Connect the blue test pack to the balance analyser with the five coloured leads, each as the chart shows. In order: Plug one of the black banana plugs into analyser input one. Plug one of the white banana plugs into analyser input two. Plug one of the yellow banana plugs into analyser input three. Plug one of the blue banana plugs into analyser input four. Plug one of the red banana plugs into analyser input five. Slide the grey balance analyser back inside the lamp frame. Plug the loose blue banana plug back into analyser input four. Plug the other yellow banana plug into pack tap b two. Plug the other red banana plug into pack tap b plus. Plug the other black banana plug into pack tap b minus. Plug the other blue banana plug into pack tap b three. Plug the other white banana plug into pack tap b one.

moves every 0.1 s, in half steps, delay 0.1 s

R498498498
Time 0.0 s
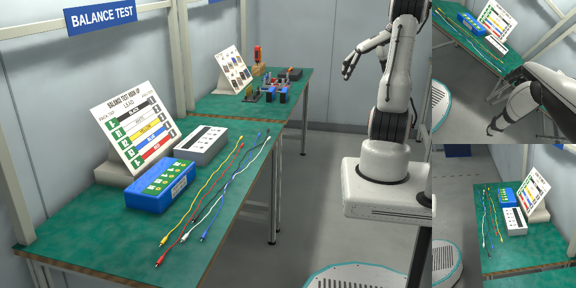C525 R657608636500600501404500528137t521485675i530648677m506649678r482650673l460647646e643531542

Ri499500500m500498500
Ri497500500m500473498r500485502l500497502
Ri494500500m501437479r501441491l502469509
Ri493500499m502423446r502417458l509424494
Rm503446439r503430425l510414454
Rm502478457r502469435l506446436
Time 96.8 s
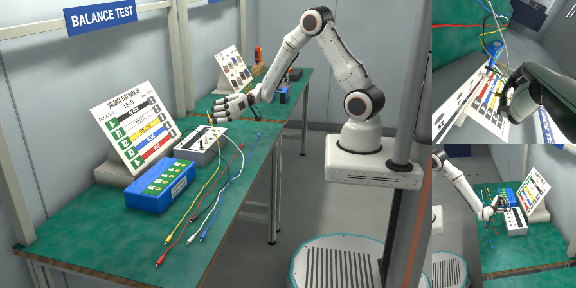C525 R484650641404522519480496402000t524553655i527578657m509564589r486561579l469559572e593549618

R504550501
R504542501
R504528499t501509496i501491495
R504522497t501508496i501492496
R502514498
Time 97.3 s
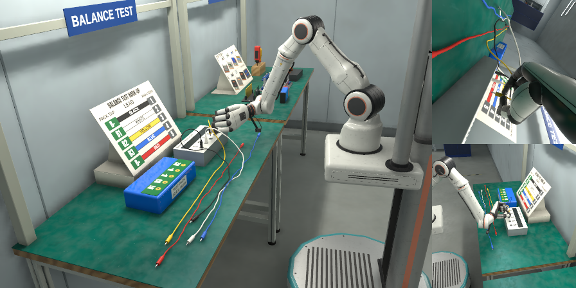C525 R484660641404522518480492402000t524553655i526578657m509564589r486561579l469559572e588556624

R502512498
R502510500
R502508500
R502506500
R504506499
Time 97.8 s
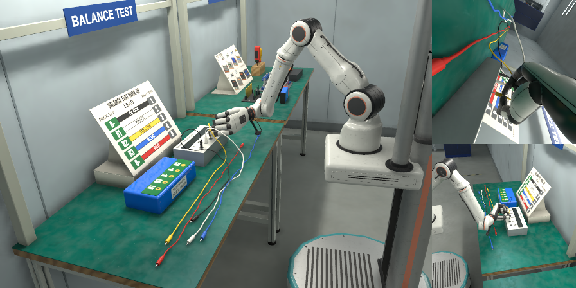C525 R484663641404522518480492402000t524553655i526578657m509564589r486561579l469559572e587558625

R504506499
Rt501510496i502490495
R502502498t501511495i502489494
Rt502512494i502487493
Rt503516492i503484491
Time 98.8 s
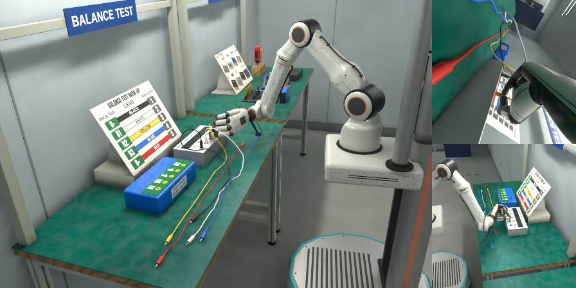C525 R485665641404522518480492402000t524554655i526578657m509564589r486561579l469559572e587559625

R502506500
R502510500
R502514500
R502516502
R503518504
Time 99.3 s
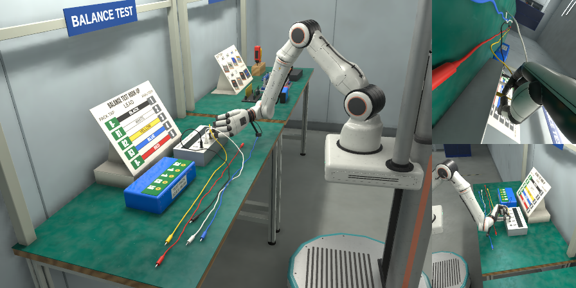C525 R485666641404522518480492402000t522554654i526578657m509564589r486561579l469559572e586560626

R502516502
R502514498500500500500
R501512496
hold
R502514498
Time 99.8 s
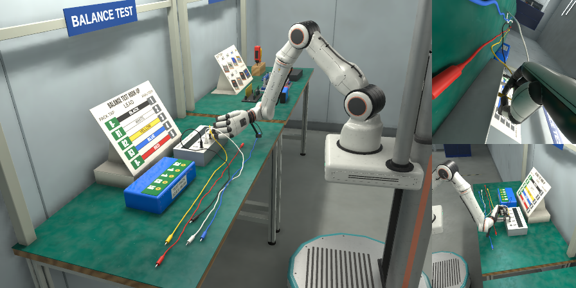C525 R485667641404522518479492403000t522554654i526579657m509564589r486561579l469559572e586560627

R502514500
hold
hold
R502506498t505515492i504483490m500499501r500500501l500500501
R503500495t504506496i502493495m500498507r500498506l501498505
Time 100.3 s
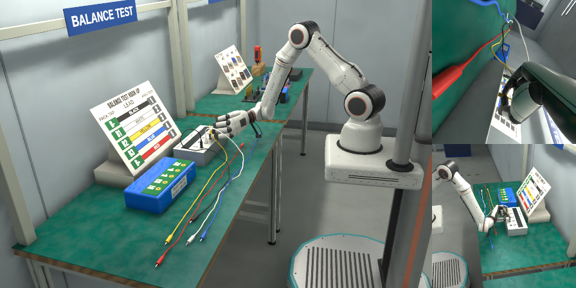C525 R485667641404522518479492402000t522554654i526579657m509564589r486561579l469559572e586560626

R503498495t503496500i500504498m500497509r500496512l501497510
R502496498t502492501i499508499m499499510r500499508l500498507
Rt502492501i499509500r500499503l500499503
R506492499i499506501m500500504r500500503l500500502
R519482495t500499499i500502500m500500503
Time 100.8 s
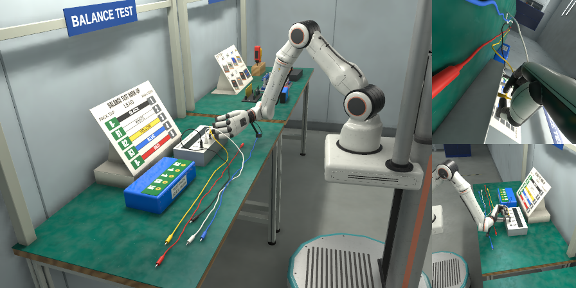C525 R485666641404522518480492402007t525546655i525587657m509562601r486558590l469556581e586559626

R535472490500496500500i500499500m500500503l501500502
R546468474500488498500t500501500i500499500m500500503r500499502l501500502
R548470458501480494500m500501503
R546480444503472491500r500500501
R542492436502464488500
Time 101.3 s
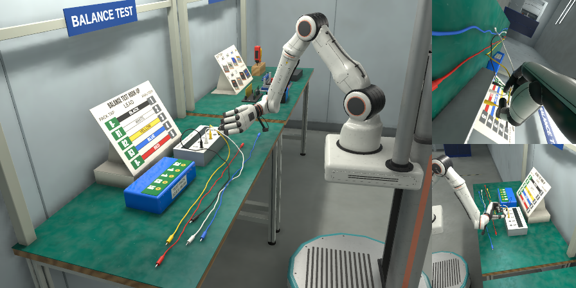C525 R496660632404526506492494401007t525547655i525587657m509562605r486557594l470556584e594551622

R544504436501458484500
R545510440505456481500
R550520443506452477500
R555528451510450472500
R559534466513450469500
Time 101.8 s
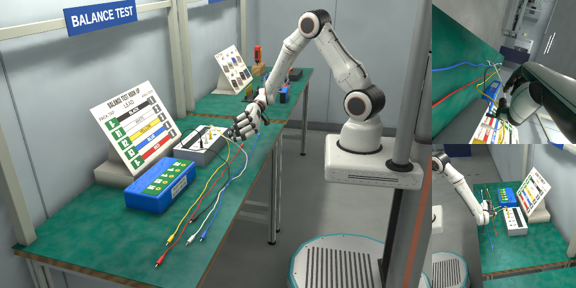C525 R510665615415544471531497405007t525547655i525587657m509562605r486557594l470556584e593550619

R562536482517452469500
R561536500521456466500
R561536512523456466500
R559534529527458465500
R556532544531462465500
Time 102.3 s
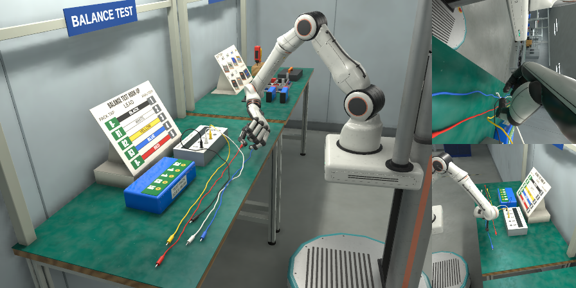C525 R528676615448572454566499425007t525547655i525587657m509562605r486557594l470556584e589552618

R550524559535464464500
R546520570539466465500
R538512583541468467500
R529506593544470469500
R520498598546474472500
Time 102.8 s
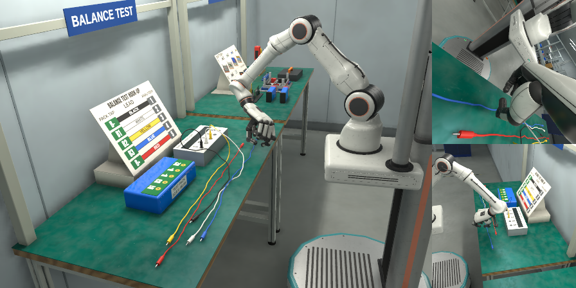C525 R541681636485595473585499448007t525547655i525587657m509562605r486557594l470556584e583555616

R513492595545476477500
R507486594543480479500
R500486589542482481500
R495486582538484486500
R493488572535488488500
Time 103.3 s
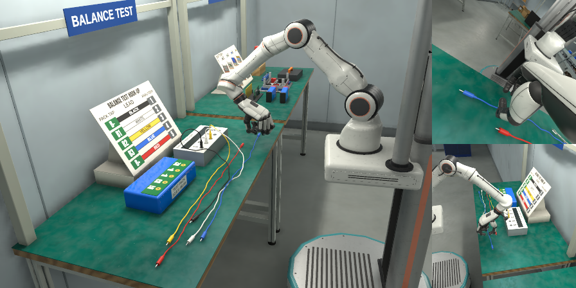C525 R544679662504600508593499463007t525547655i525587657m509562605r486557594l470556584e578558615

R497500555525492492500
R498510541517494495500
R498508523510496498500
hold
R500498500
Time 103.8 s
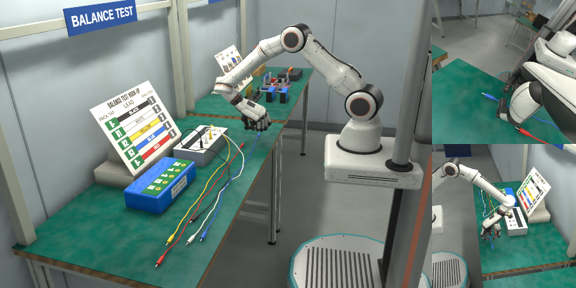C525 R543680672508598521594499467007t525547655i525587657m509562605r486557594l470556584e576561616

R502498500
hold
hold
R508516515
R513534530
R513544532
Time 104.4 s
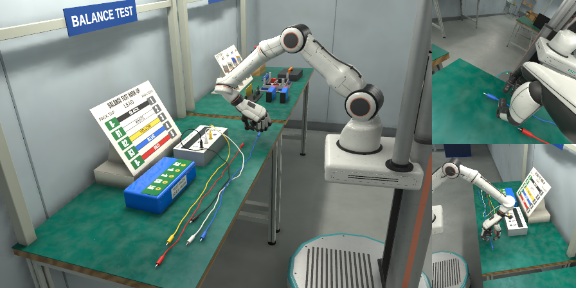C525 R545683675508597521595499467007t525547655i525587657m509562605r486557594l470556584e575564618

R510542523
R508536509502498502500
R504526501
R502512500
hold
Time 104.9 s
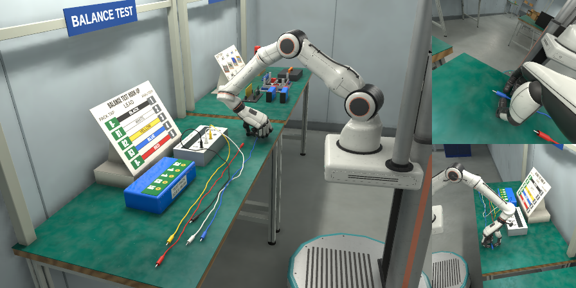C525 R546691678507597522595500468006t525547654i525587656m509562605r486557594l470556584e574568621

hold
Rt499504501i500495501
R502500500
Ri500495500
Rt500503500i501495500
R502500498i501495500
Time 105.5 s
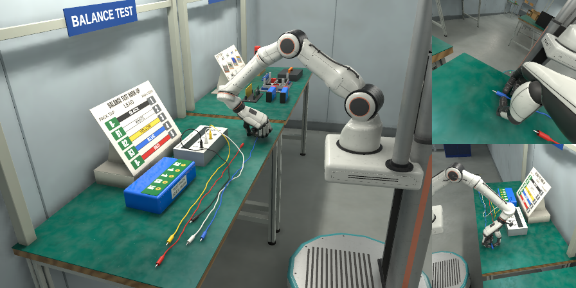C525 R546691678507597522595500468000t524551654i526582657m509562605r486557594l470556584e574568621

Rt500503500i500499500
Rt500501499i500497498m500500499r500500499
Rt501505497i501494496m500499495r500500496l500500497
Rt501508495i502490494l501500496
Rt501508496i502492496m500500495r500500496l501501496
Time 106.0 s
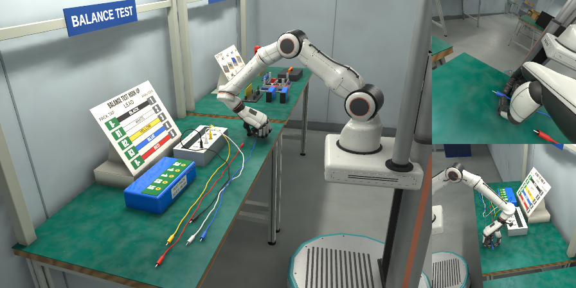C525 R546691678507597522595500468000t525553653i526579656m509561601r486557590l470556582e574568621

Rt501507497m500500495r500500496l501501496
R502498500t500504499i500496499r500500496
Rt501503499i500497499m500500496r499501496l500501497
R502500500m500500496r499501496l500501497
Rt501503499m500500496r500501496l500501497
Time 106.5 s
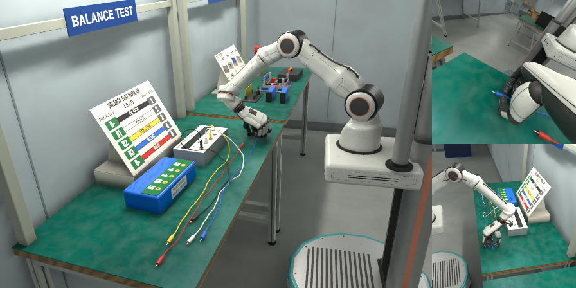C525 R546691678507597522595500468000t525552654i526579656m509562595r486558584l470558576e574568621

Rm500500496r500501496l500501497
Rt501504499i501495498m500501497l500501497
Rt501506498i501494497m500501497r499502498
Ri501493497m500502498
Rt501508497i501492496r499502499
Rr500502499
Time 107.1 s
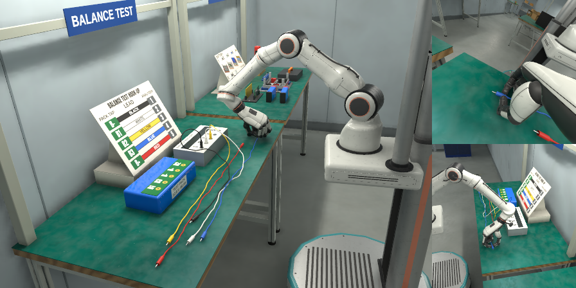C525 R546691678507597522595500468000t524553654i526578656m509564589r486561580l469559572e574568621

Rt501509496i501491495
hold
Ri502491496
hold
R502502500
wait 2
R501486492496502503500t502513495i502488494
R501472482493506505500t502514494i502487493
R500472464485510508500
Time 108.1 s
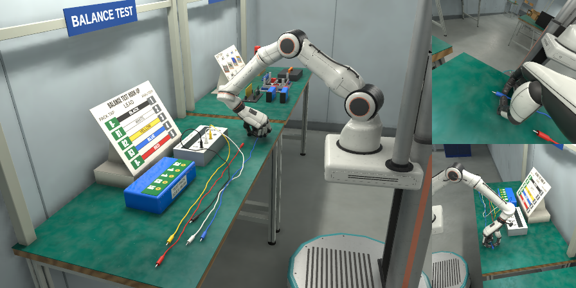C525 R546690677506598520594501467000t524553654i527578656m509564589r486561579l469559572e575565620

R497478446478514514500t502510496i501490495
R493484434475518518500t502511495i502489494
R486486425471522523500t502513494i502488493
R477484421468524525500t502514493i502486492
R470478418464526528500
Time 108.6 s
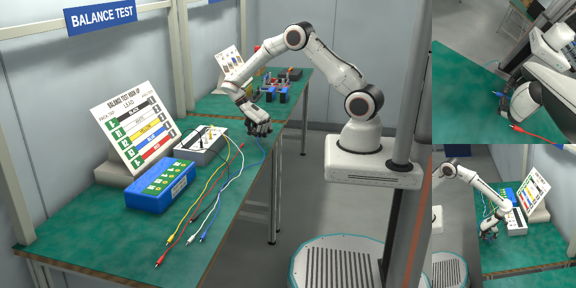C525 R542685660492600499587507452000t524553654i526578656m509564589r486561579l469559572e582558619

R461472419465528532500
R453466422465530536500
R446458430466530538500
R439452439468532540500
R436444454470534539500
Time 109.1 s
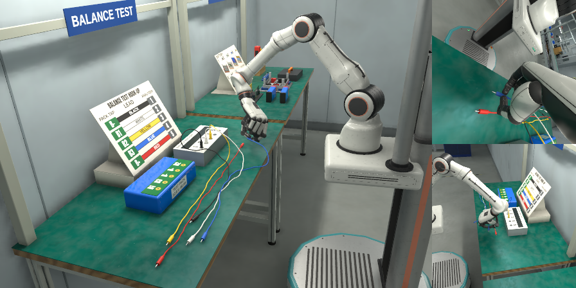C525 R528676638459588477568513427000t524553654i526578656m509564589r486561579l469559572e590551617

R433436464472536541500
R436432478474536541500
R436428490476536542500
R438426504478538542500
R442426515480540542500
